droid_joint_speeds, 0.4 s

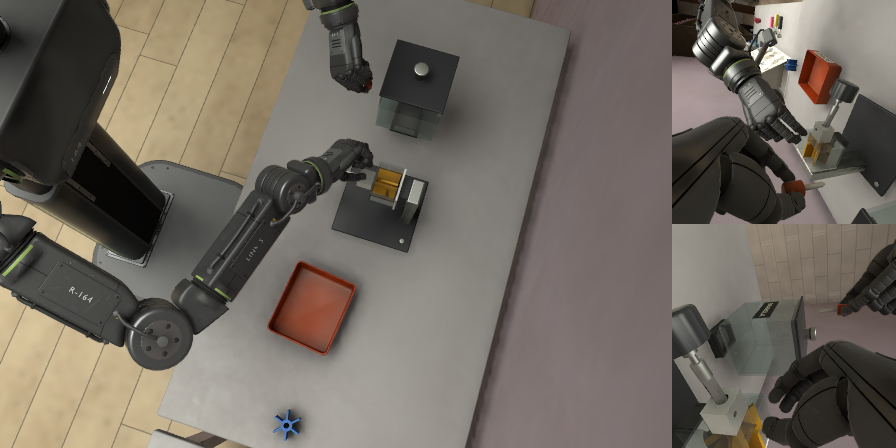R joints 57 18 -81 95 26 -36 -11, 536 114 201, 65 12 -75, 0 99 15, 11, tips 13 27 104, 20 50 105, 5 51 105, -8 34 55, -18 33 50. L joints 101 77 -119 119 101 -22 -76, 496 244 274, 64 -1 -77, 1 100 0, 4, tips 13 -27 104, 13 -49 106, 5 -38 54, -8 -35 48, -18 -34 44. Torso joints 843. Base. Camera 601 -261 1251, -8 24 -97, 95 30 0

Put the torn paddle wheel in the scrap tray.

[0.35, -0.18, -0.26, -0.61, 1.12, 0.20, -0.61, 0.87, -0.003, -0.011, 0.005, 0.000, 0.006, 0.004, 0.000, 0.008, 0.002, 0.000, 0.000, 0.000, 0.003, 0.000, 0.003, 0.00, 0.00, 0.00, 0.00, -0.01, 0.00, 0.01, 1.00, 0.000, 0.000, 0.000, 0.000, 0.000, 0.000, 0.000, 0.000, 0.000, 0.000, 0.000, 0.000, 0.000, 0.000, 0.000, 0.001, 0.000, 0.000, 0.000]
